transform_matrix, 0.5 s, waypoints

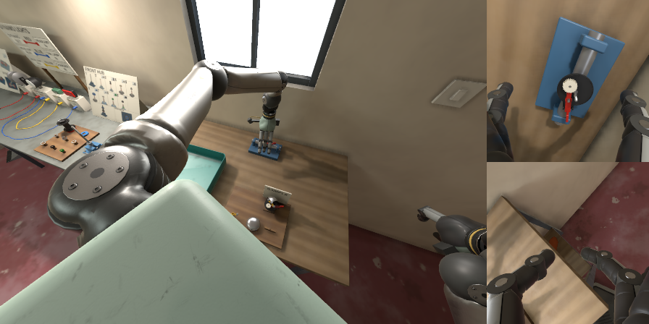R 537 -234 254, 57 0 -82, -33 -91 -24, 30, tips 0 -25 145, 23 103 129, 0 23 147, -23 98 133. L 638 383 96, -2 1 -100, 81 58 -1, 126, tips 0 74 145, 23 -103 129, 0 -74 147, -23 -97 134. Base. Head 42 52. Camera 111 51 701, 45 41 -79, 67 -74 0
right matrix: 0.752 -0.334 0.568 0.537 -0.409 -0.913 0.004 -0.234 0.517 -0.235 -0.823 0.254; gripper: 0.030; thumb: 0.000 -0.025 0.145; index: 0.023 0.103 0.129; middle: 0.000 0.023 0.147; ring: -0.023 0.098 0.133
left matrix: -0.582 0.813 -0.020 0.638 0.813 0.582 0.010 0.383 0.020 -0.010 -1.000 0.096; gripper: 0.126; thumb: 0.000 0.074 0.145; index: 0.023 -0.103 0.129; middle: 0.000 -0.074 0.147; ring: -0.023 -0.097 0.134
base: 0.000 0.000 0.000
head: 0.741 0.916

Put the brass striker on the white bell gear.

right matrix: 0.752 -0.334 0.568 0.537 -0.408 -0.913 0.003 -0.234 0.518 -0.235 -0.823 0.254; thumb: 0.000 -0.024 0.145; index: 0.023 0.103 0.130; middle: 0.000 0.023 0.146; ring: -0.023 0.102 0.130
left matrix: -0.573 0.819 0.036 0.610 0.820 0.572 0.029 0.373 0.004 0.046 -0.999 0.106; thumb: 0.000 0.072 0.146; index: 0.023 -0.102 0.130; middle: 0.000 -0.072 0.147; ring: -0.023 -0.102 0.130
head: 0.739 0.915
